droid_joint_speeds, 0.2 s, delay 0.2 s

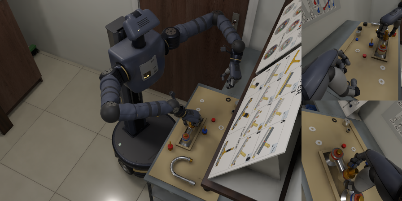R joints 117 36 -120 115 91 -34 23, 482 -42 90, -1 0 -100, 56 83 0, 39, tips 15 19 124, 24 74 125, 7 74 126, -10 40 66, -22 39 60. L joints 88 80 -82 113 117 -56 8, 456 253 140, -23 -44 -87, -88 47 0, 25, tips 16 -19 106, 16 -75 108, 6 -43 74, -10 -40 66, -21 -39 59. Torso joints 620. Base. Camera 1143 -833 1556, -49 40 -77, 69 73 -7

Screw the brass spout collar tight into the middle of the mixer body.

[-0.94, -0.04, 1.14, -0.61, 0.75, -1.12, -2.16, 0.59, 0.000, 0.000, 0.000, 0.000, 0.000, 0.000, 0.000, 0.000, 0.000, 0.000, 0.000, 0.000, 0.000, 0.000, 0.000, 0.01, 0.00, 0.01, 0.00, 0.00, -0.01, 0.01, 0.74, 0.000, 0.000, 0.000, 0.000, 0.000, 0.000, 0.000, 0.000, 0.000, 0.000, 0.000, 0.000, 0.000, 0.000, 0.000, -0.004, 0.000, 0.000, 0.00]
